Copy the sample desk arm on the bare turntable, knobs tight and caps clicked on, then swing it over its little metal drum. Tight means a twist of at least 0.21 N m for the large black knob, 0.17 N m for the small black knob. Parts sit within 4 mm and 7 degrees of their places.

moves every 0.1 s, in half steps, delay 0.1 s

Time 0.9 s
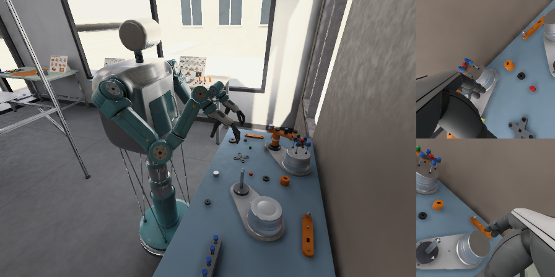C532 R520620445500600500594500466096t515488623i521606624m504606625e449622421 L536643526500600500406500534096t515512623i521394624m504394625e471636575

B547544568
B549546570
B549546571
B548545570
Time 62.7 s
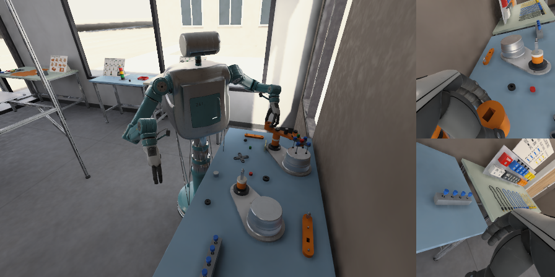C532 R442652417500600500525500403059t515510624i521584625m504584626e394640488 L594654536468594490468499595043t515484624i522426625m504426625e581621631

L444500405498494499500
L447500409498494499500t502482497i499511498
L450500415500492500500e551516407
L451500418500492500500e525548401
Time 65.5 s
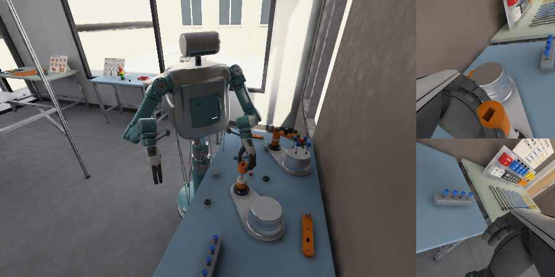C532 R442652417500600500525500403059t515510624i521584625m504584626e394640488 L541669450473594482447501585043t516484624i521426625m504426625e569646544

L500550500e499508515
L500558500
L501550503
L499532502
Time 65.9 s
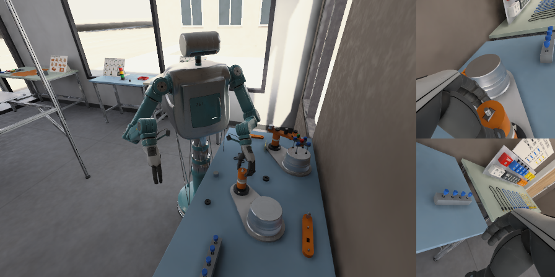C532 R442652417500600500525500403059t515510624i521584625m504584626e394640488 L541679450473595482447501585043t516484624i521426625m504426625e568648547

L500514500t501482497i499512498m501506499
L500504500
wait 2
Lt500491499i500506499m500503499
L500500500t500499500i501500500m499500500
L500498500t500501500i500499500m500499500
L500496500t500502500i500498500m500498500
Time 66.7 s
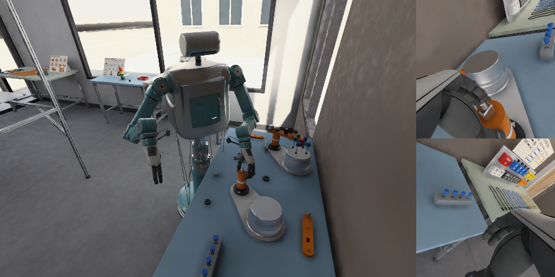C532 R442652417500600500525500403059t515510624i521584625m504584626e394640488 L541682450473594482447501585045t516485624i521424626m504425626e567649548

L500480500t500502500i499498500m501498500
L500462500t500502500i500497500m500497500
L500444500t500506500i500493500m500492500
L500434500t500504500
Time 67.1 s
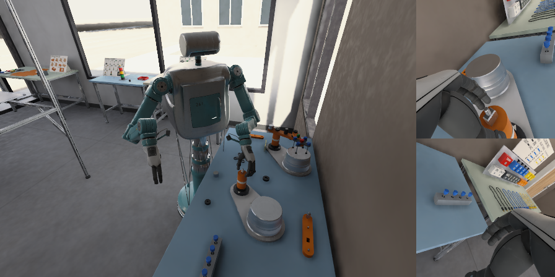C532 R442652417500600500525500403059t515510624i521584625m504584626e394640488 L541678450473594482447501585050t516487625i521422626m504423626e567648547

L500438500t500502500
L500454500m500499500
L500474500
hold
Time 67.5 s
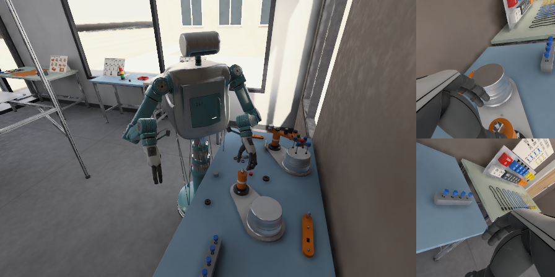C532 R442652417500600500525500403059t515510624i521584625m504584626e394640488 L541665450473594482447501585059t516491624i521416626m504416626e569646544

hold
hold
B502499497
B509495487
B518490472
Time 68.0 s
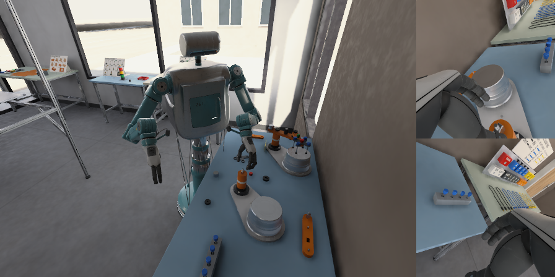C532 R441652417500600500524500403059t515510624i521584625m504584626e394640488 L540665449472594482448501585059t516490624i521416626m504416626e569645543

B526484458
B533479447
B539475438
B543472431
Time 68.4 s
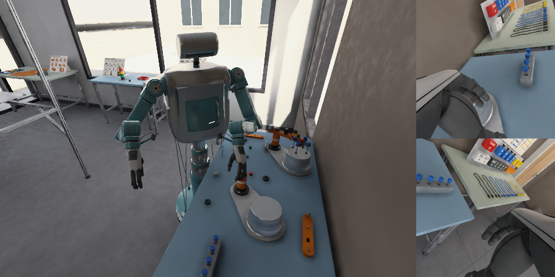C532 R420652410500600499511499401059t515510624i521584625m504584626e384640487 L523665428470594486460501592059t516490624i521416626m504416626e565645520

B545471428
B545471428
B542473431
B538475437
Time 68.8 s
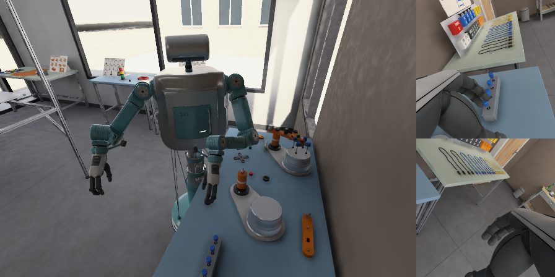C532 R389652403500600500492500400059t515510624i521584625m504584626e367640486 L493665402468595492478501598059t516490624i521416626m504416626e550645480

B533479446
B526484457
B518489471
B509495485
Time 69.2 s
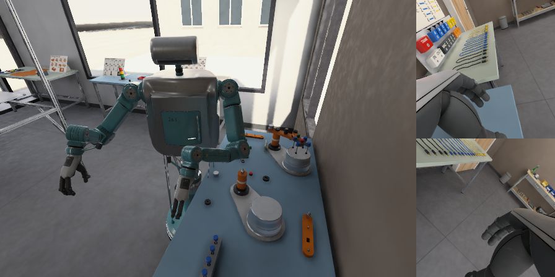C532 R359652404500600500474500403059t515510624i521584625m504584626e353640489 L461665383468595498496501600059t516490625i521416626m504416626e533645452

hold
hold
hold
hold
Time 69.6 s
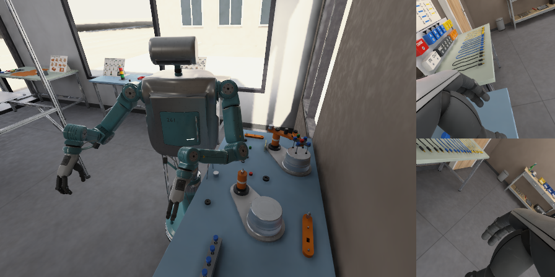C532 R357652405500600500472500404059t515510624i521584625m504584626e351640490 L459665383467595498497501600059t516490625i521416626m504416626e530645449

hold
hold
L504498500m500499500
L523496488500494498500
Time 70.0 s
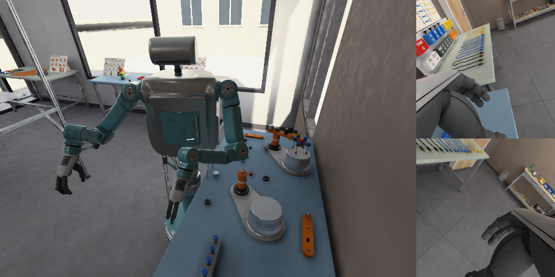C532 R357652404500600500472500404059t515510624i521584625m504584626e351640490 L459665383467594498497501600059t516490625i521416626m504416626e530645449

L548492476500488496500
L574488467502484496500
L589486461502480494500
L597486459502478494500
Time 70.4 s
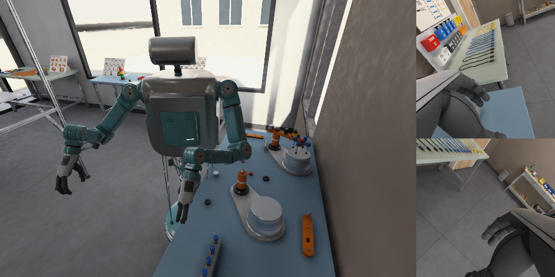C532 R357652404500600500472500404059t515510624i521584625m504584626e351640490 L471663377470595496488500599060t516490625i521416626m504415626e534644448

L599490461502476494500
L600494465502476494500e542484497
L602496468501476492500e542484499
L604500472501476492500e540486503
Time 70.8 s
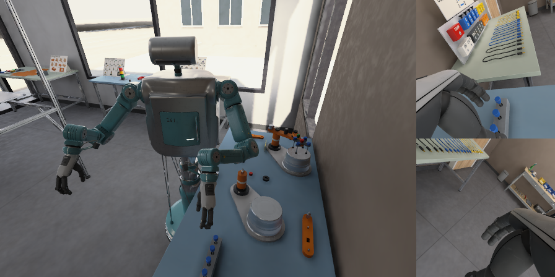C532 R357652404500600500472500404059t515510624i521584625m504584626e351640490 L492661369475597492472500596060t516490625i521416626m504415626e542642447

L605504476501476492500e539488507
L603508482504474494500e537490509
L603514486504474494500
L603518488504476494500
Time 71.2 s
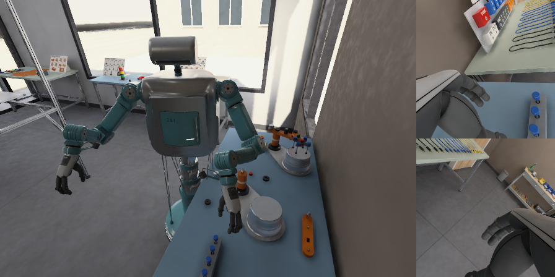C532 R357652404500600500472500404059t515510624i521584625m504584626e351640490 L514662364481598491454500589060t516490625i521416626m504415626e551639448

L606520492504476494500
L604522498504476494500
L602526502504476494500
L603530506504476494500
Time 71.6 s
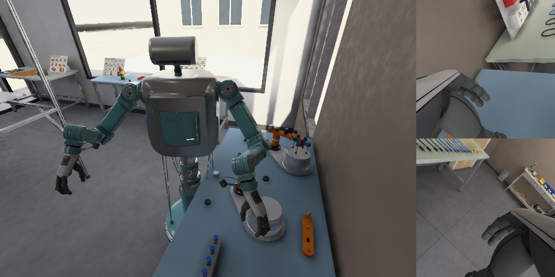C532 R357652404500600500472500404059t515510624i521584625m504584626e351640490 L537667363487599490440500580060t516490625i521416626m504415626e557638452

L601534511506476494500e532492520
L597538515506476494500e530492520
L598540517506476496500
L596542521504478496500
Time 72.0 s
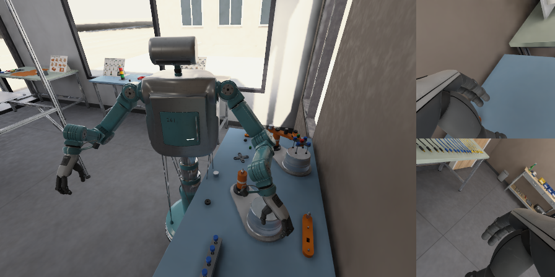C532 R357652404500600500472500404059t515510624i521584625m504584626e351640490 L558674366493599493427500568060t516490625i521416626m504415626e564636456

L594544525504478496500
L592546527506478496500
L590548529506478496500
L589550532504480496500
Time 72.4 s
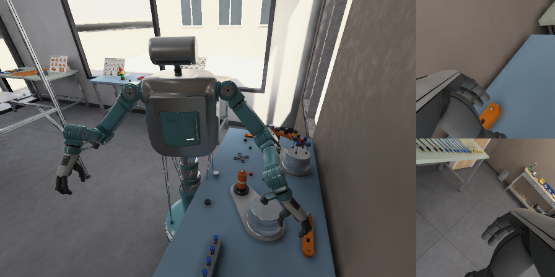C532 R357652404500600500472500404059t515510624i521584625m504584626e351640490 L578684371496600496417499555060t516490625i521416626m504415626e568636460

L587552536504480496500
L585554538506480498500
L579552536506482498500
L562548528504486498500
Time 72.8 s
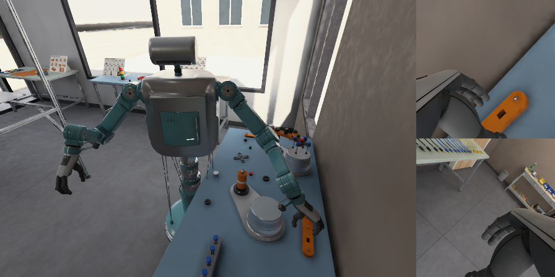C532 R357652404500600500472500404059t515510624i521584625m504584626e351640490 L597695379498600499409499542060t516490625i521416626m504415626e570636463

L539542517502492498500
L519526509500496498500
hold
hold
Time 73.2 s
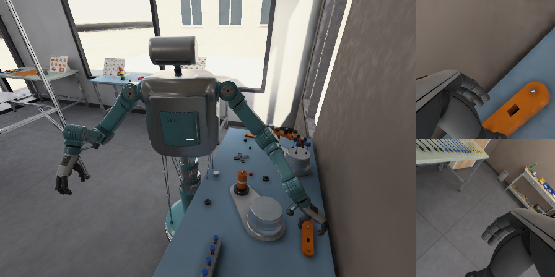C532 R357652404500600500472500404059t515510624i521584625m504584626e351640490 L604702382499600500407499537060t516490625i521416626m504415626e569636462

hold
L498512500t500495500i500504500m500505500
L498526500
L500534500500500498500i500505500m500505500
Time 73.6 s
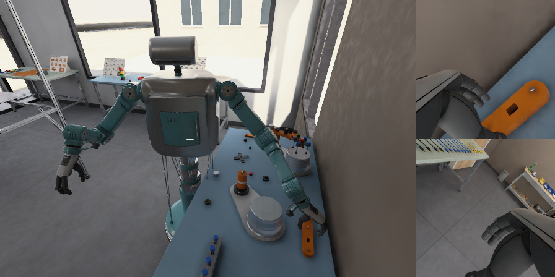C532 R357652404500600500472500404059t515510624i521584625m504584626e351640490 L604704382500600500407500537056t516488625i521418626m504418626e568636462

L500534500t499496500i500505500m500506500
L500528500t499496500i500505500m500506500
L500518500t500496500i500506500m500506500
L500510500t500496500i500506500m500506500
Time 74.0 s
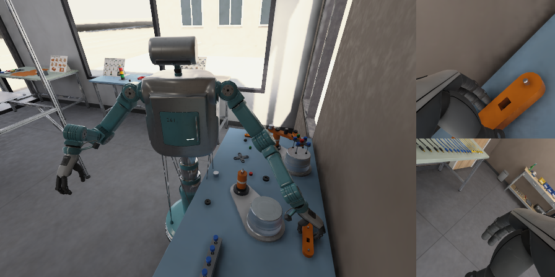C532 R357652404500600500472500404059t515510624i521584625m504584626e351640490 L604710382500600500407500537044t515484625i521424626m504425626e565638459

Lt500496500i500506500m500506500
Lt500496500i500506500m500501500
Lt500499500i500502500m500502500
Lt501488498i500508498m500505498
Lt502476493i499516495m500510496
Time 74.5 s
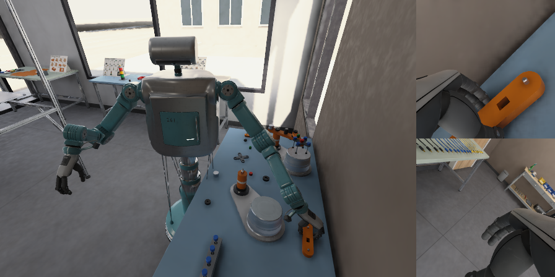C532 R357652404500600500472500404059t515510624i521584625m504584626e351640490 L604711382501600500407501537037t515480625i521429626m504429626e565638459

Lt503467489i499521493m500512495
hold
L498496500t503468489i499522493m501513496
L490474499500506500500
L480448495500514500500e534492532
L459424491500528500500
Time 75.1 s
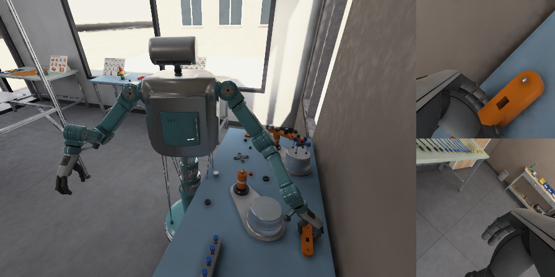C532 R357652404500600500472500404059t515510624i521584625m504584626e351640490 L603710382500600500408500539034t515479624i520430625m504430625e565638460

L439414490500540500500
L429408491500548500500
L425408491500550500500
L425410493500552502500
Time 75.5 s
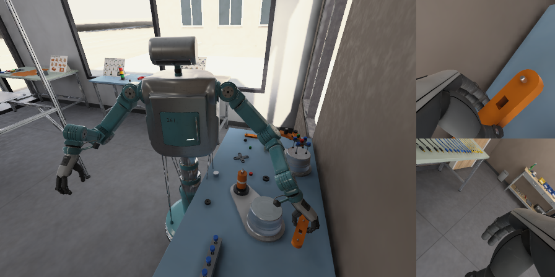C532 R357652404500600500472500404059t515510624i521584625m504584626e351640490 L592693381501600500421501561034t515479624i520430625m504430626e575635469

L423412496500556502500
L424412502500562500500
L422412506500564500500e539446509
L423414510500568500500
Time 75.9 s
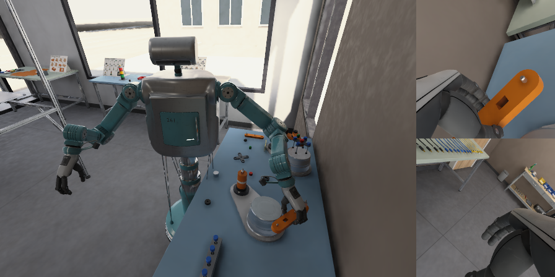C532 R357652404500600500472500404059t515510624i521584625m504584626e351640490 L576676380501600499451501587034t516479624i520430625m504430626e582628473

L423418514500570502500
L427426521500572502500
L432434527500572500500
L438442533500572500500
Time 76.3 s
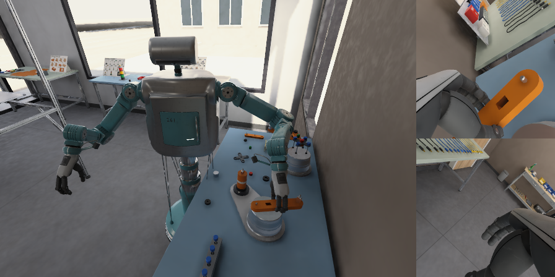C532 R357652404500600500472500404059t515510624i521584625m504584626e351640490 L560660383500600499499501600034t516479624i520430625m504430626e589616475

L443450536500572502500
L447460544500572502500
L454470550500572502500t501468490
L458480555498572502500
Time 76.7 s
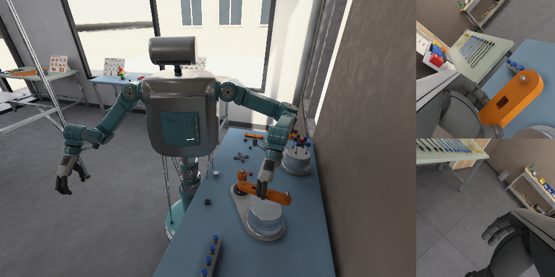C532 R357652404500600500472500404059t515510624i521584625m504584626e351640490 L547650392500600500549500587034t516479624i520430625m504430626e592608476

L464488561498572500500
L469498568500572500500
L475506574500572500500
L480516580500572502500
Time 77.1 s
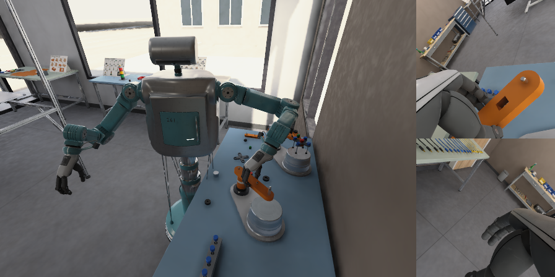C532 R357652404500600500472500404059t515510624i521584625m504584626e351640490 L540649405500600499586501551034t514479624i520431625m504430626e594605478

L484522583500572502500
L490532589500572500500
L495540595500570500500
L499546596500568500500
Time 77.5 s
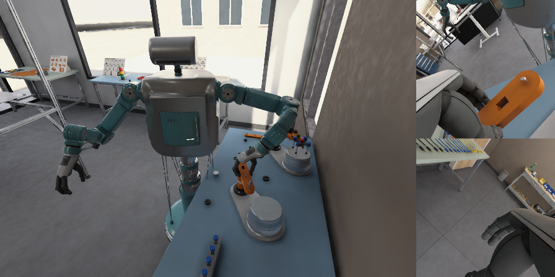C532 R357652404500600500472500404059t515510624i521584625m504584626e351640490 L536653420499600499600501508034t514479624i520431625m504430626e595603481

L503550592500564500500
L503546572502550500500
L501536546502530500500
L502520522500514500500
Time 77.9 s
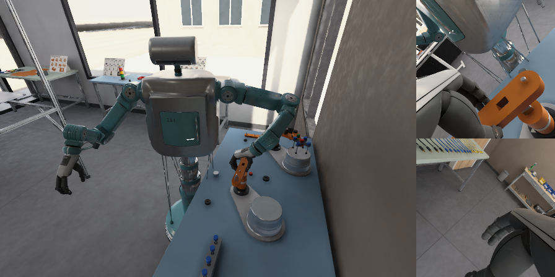C532 R357652404500600500472500404059t515510624i521584625m504584626e351640490 L536665441499600500591501458034t514479624i520431625m504430626e596602484

hold
hold
hold
L500508504496498502500
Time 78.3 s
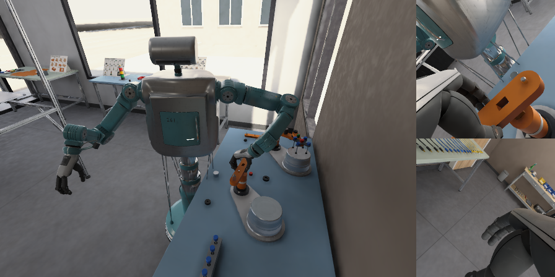C532 R357652404500600500472500404059t515510624i521584625m504584626e351640490 L536667444499600500588501452034t514479624i520431625m504430626e596602485

L500520506492500503500
L500524506t503467490m500512496
L500524502496500500500
L500522500
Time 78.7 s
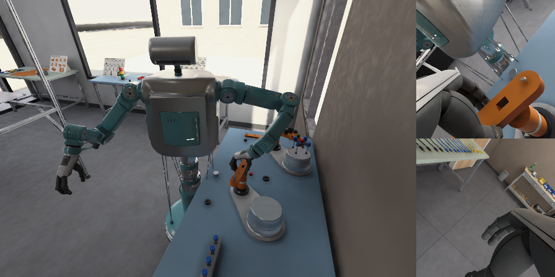C532 R357652404500600500472500404059t515510624i521584625m504584626e351640490 L537671444498600496588500452034t514479624i520431625m504430626e596601486

L500520500
L500520500
L500518500
L500510500
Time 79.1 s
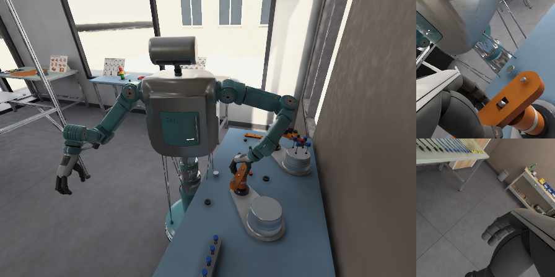C532 R357652404500600500472500404059t515510624i521584625m504584626e351640490 L537676444498600496588500452034t514479624i520431625m503430626e595606486

hold
hold
L500502500t502483496i501511497m500506498
L500500500t500499500i500501500m500501500
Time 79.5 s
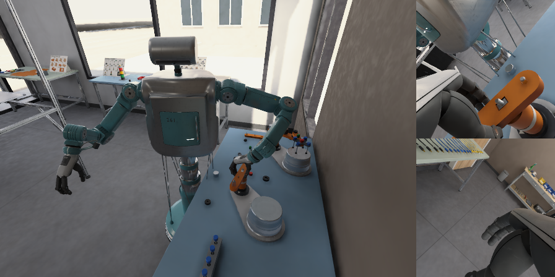C532 R357652404500600500472500404059t515510624i521584625m504584626e351640490 L537677444498600496588500452034t514479624i520431625m503430626e595607487

Lt500501500i500499500m500499500
L500494502t500501500i499498500m500498500
L500472502t500501500i500498500m500498500
L500448500t500502500i500498500m500497500
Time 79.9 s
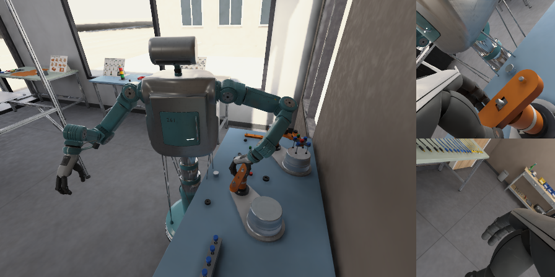C532 R357652404500600500472500404059t515510624i521584625m504584626e351640490 L536677444498600496588500452038t514482625i520429625m503428626e595606487

L500436498t501506500i500493500m500493500
L500442500t501504500
L500464500i501495500m501496499
Lt501500500
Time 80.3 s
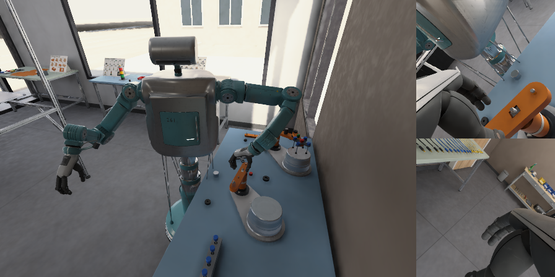C532 R357652404500600500472500404059t515510624i521584625m504584626e351640490 L537667444498600495588500452046t514485625i520424625m503423626e597589483

hold
Lt500499500
L500500500
hold
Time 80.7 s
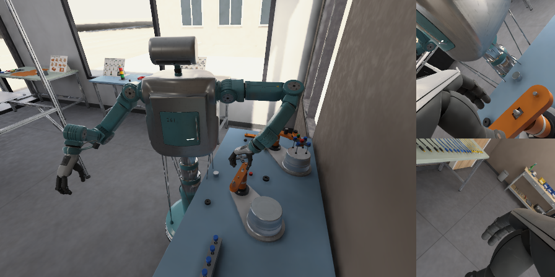C532 R357652404500600500472500404059t515510624i521584625m504584626e351640490 L537664444498600496588500452050t515486625i521421625m504421625e597585481

B498500504
B492500513
B485500527
B477499542
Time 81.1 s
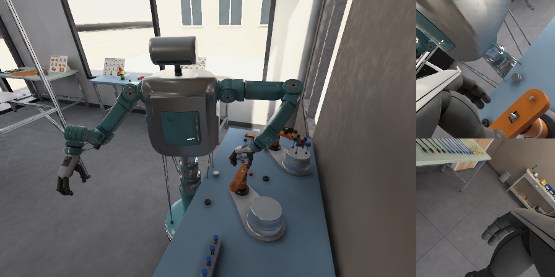C532 R360652403500600500475500403059t515510624i521584625m504584626e352640489 L538664448498600496589500455049t515485625i521421625m504421625e598585484

B470499554
B465498562
B463498568
B461497572
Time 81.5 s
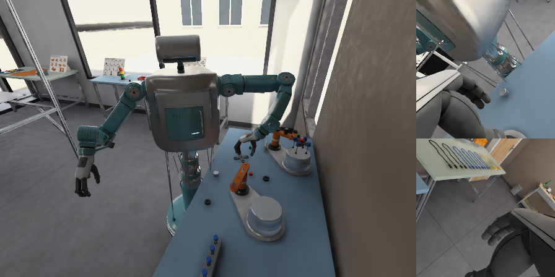C532 R379652401500600500492500400059t515510624i521584625m504584626e356640485 L548664475498600495596500471049t515485625i521421625m504421625e600585518

B460497573
B462497570
B466498563
B471498554
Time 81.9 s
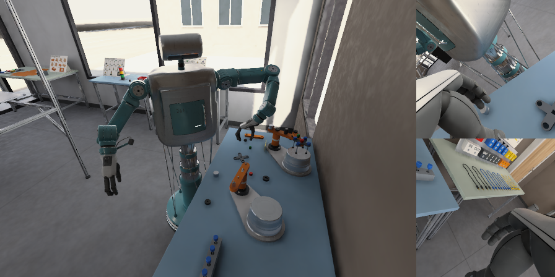C532 R404652403500600500514500401059t515510624i521584625m504584626e364640479 L552664512499600495600500492049t515485625i521421625m504421625e594585564

B476499544
B483500531
B491500516
hold
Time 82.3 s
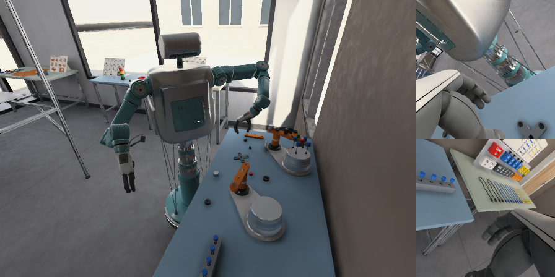C532 R417652406500600500525500403059t515510624i521584625m504584626e369640476 L551664532500600495600500504049t515485625i521421625m504421625e585584593

hold
hold
hold
hold
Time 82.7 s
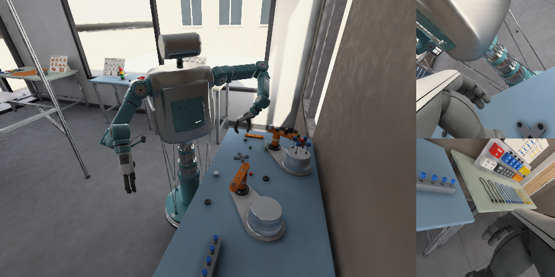C532 R417652405500600500525500403059t515510624i521584625m504584626e369640476 L551664532500600495600500504049t515485625i521421625m504421625e585585594

hold
hold
L500500482500494500500t500501500i500499500m500499500e489572517
L501500462500486500500e481622515
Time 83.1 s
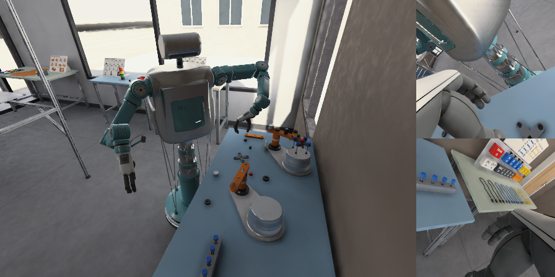C532 R417652405500600500525500403059t515510624i521584625m504584626e369640476 L552664532500600495600500504049t515485625i521421625m504421625e585585594

L500500442500480500500m500499500e480628490
L500500420503474499500t500501500e485612459
L495500397503468499500
L492500391500464500500
